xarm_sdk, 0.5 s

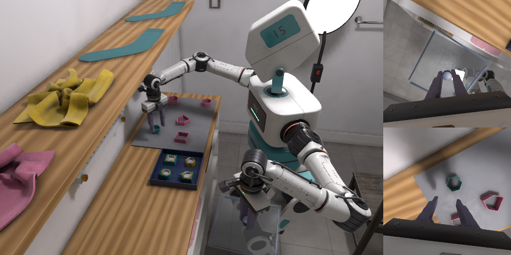R 563 -253 78, 0 0 -100, -82 -57 0, 59. L 321 440 168, -1 0 -100, 25 -97 0, 29. Base. Camera 567 983 985, -12 -79 -60, -99 17 -3
right.set_servo_cartesian([562.7, -252.7, 77.7, -179.8, 0.2, -55.4])
right.set_gripper_position(391)
left.set_servo_cartesian([320.6, 440.1, 168.2, 179.9, 0.5, 14.3])
left.set_gripper_position(190)
base.move(0.0, 0.0, 0.0)

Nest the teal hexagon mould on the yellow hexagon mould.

right.set_servo_cartesian([578.2, -307.0, 65.8, -179.9, -0.2, -63.9])
left.set_servo_cartesian([320.7, 440.1, 168.8, 179.9, 0.4, 14.3])
left.set_gripper_position(126)
